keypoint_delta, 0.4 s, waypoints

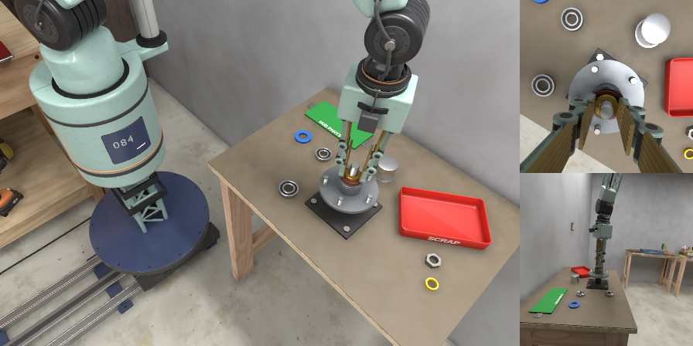R 210 651 537, 0 100 0, 93 0 -37, 34. Base. Camera 805, 0 78 63, 100 0 0

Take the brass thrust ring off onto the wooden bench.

R500476500531501487468501513 B500500500
